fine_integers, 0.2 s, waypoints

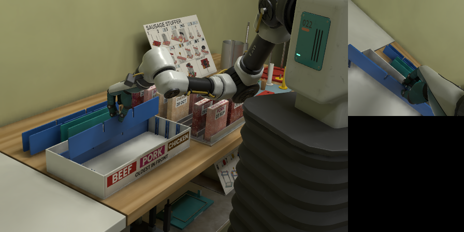R 347 -433 130, 4 -9 -100, 57 -82 9, 0, tips 14 40 124, 22 53 125, 4 52 125, -10 38 58, -22 42 51. Base. Camera 723 692 638, -41 -83 -39, -91 42 6
34712,-43254,13023,29072,9057,103,0,1404,3956,12417,2241,5344,12520,425,5223,12502,-975,3830,5801,-2196,4217,5065,0,0,0

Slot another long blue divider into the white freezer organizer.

34771,-43221,12200,29073,9043,120,0,1555,6348,11333,2041,4116,11978,471,4075,11907,-991,3881,5778,-2162,4219,5053,2,1,0
